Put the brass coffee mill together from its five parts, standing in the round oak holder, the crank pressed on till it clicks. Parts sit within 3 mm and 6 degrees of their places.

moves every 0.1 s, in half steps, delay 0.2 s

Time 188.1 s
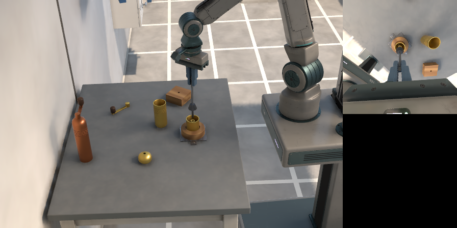C536 R503741627500600500417500555007e579641643

R500524500
R500524500
R500524500
R500526500
R500524500
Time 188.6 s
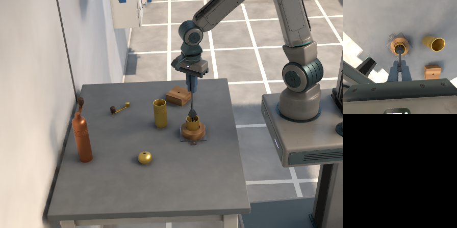C536 R503748627500600500417500555007e575642646

R500514500
R500504500
hold
hold
R500500500
hold
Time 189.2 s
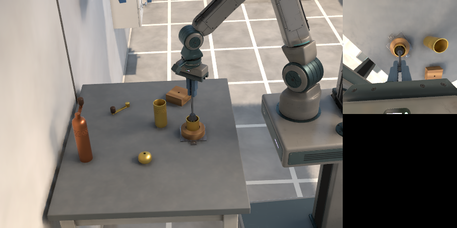C536 R503751627500600500417500555007e573643647

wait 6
R500500500500500500533
hold
hold
hold
R500494500
R500474500
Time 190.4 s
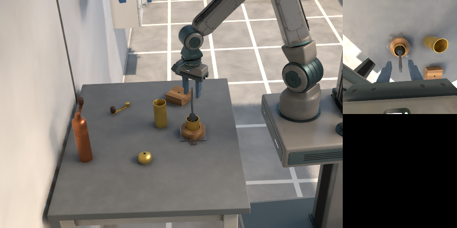C536 R503751627500600500417500555040e573643647

R496450501
R484428509
R464426519
R438452534
R420486543
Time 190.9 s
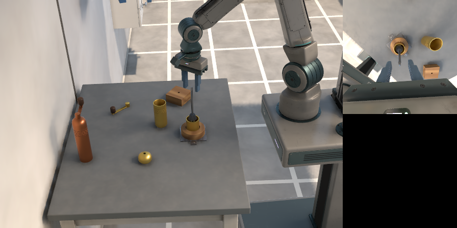C536 R501740628500600500417500555040e578641644

R417524546
R426550541500500500536
R440572533
R448584527
R453590523e436550534
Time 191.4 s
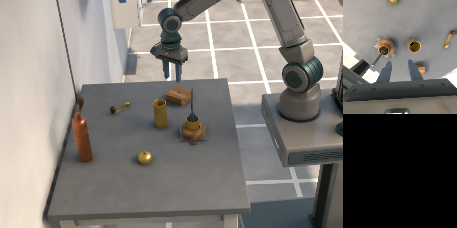C536 R483742638501600500416501555061e560651656

R459584521e441550530
R468568517
R478546511
R489522504
hold
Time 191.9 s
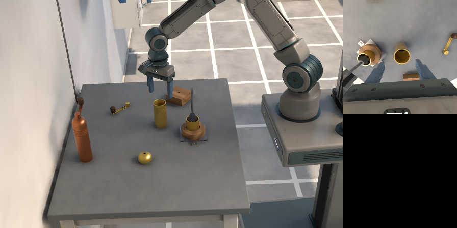C536 R472762643501600500416501555076e547662662

R500502500
hold
R500504500
R501520497
R502536495
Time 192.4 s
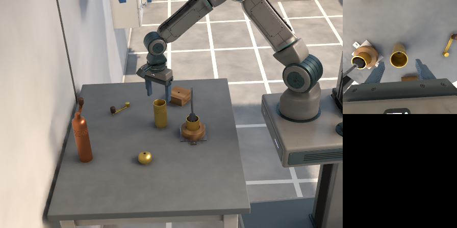C536 R471764644500600500416500555076e546662663

R500548496
R500546500
R501538502
R500526500
hold
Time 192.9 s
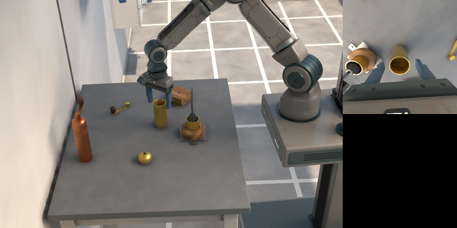C536 R472774643500600500416500555076e542666663

hold
R500500500500500500460
R500500500500500500460
R500500500500500500460
hold
hold
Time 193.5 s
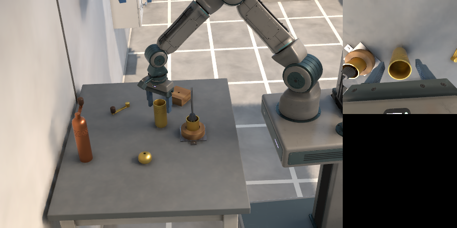C536 R472776643500600500416500555076e541667663

R500500500500500500460
R500500500501500502490
R500500500501500502490
R500500500500500500490
hold
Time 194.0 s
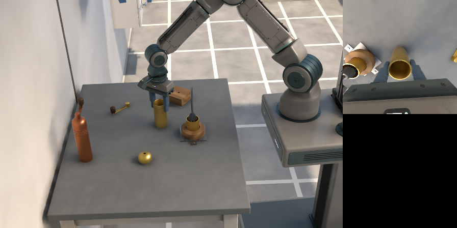C536 R472776643500600500416500555049e541667663

hold
hold
hold
R502474499
R506446498
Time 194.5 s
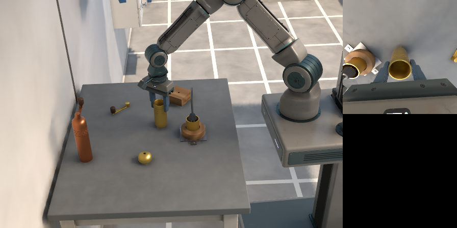C536 R472776643500600500416500555049e541667663

R516418491
R526406485e553452487
R536400481e562450483
R539400480
R541402479500500500500
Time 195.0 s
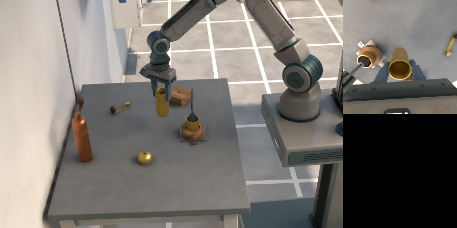C536 R476757641500600500416500555049e552657660

R540402477
R541404479
R541404479
R543406478
R544414476
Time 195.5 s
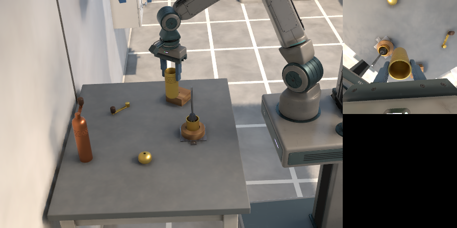C536 R487732635500600500417500555049e569646651

R542438476
R537464481
R522484489
hold
hold
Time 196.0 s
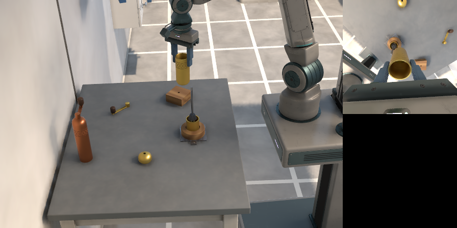C536 R496719630500600500417499555049e581640640

hold
R523504488
R543516478
R539546480
R522576489e494502511
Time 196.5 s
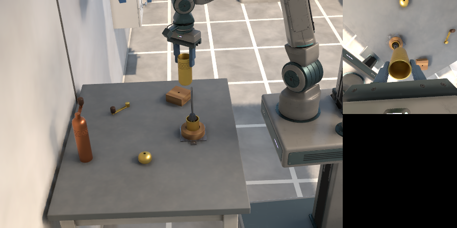C536 R500720628500600500417500555049e585639637

R504598500
R501602502
R500600500
R500596500
R498578501
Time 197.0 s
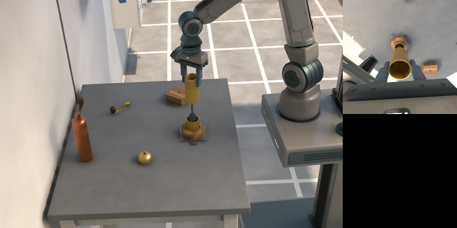C536 R503744627500600500417500555049e578641644

R500556500
R500534500
R500524500
R500518500
R500516500
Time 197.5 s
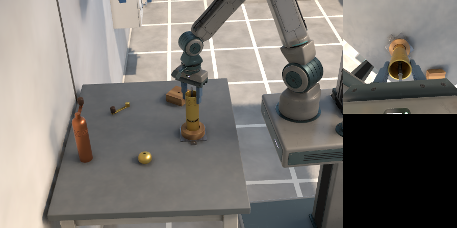C536 R503758627500600500417500555049e569645649

R500510500
hold
hold
hold
R500498500
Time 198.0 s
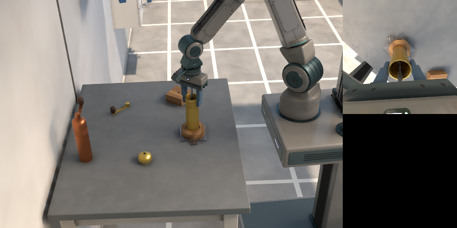C536 R503760627500600500416500555049e567646650

hold
hold
hold
R500500500500500500527
hold
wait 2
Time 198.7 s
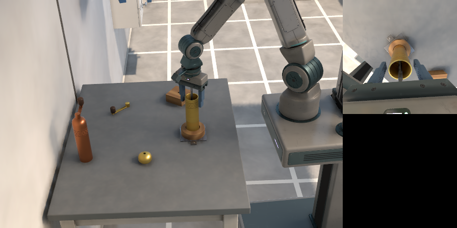C536 R503760627500600500417500555076e567646649

R500490500
R500466500
R493446492
R473440476
R451460459
R433502447
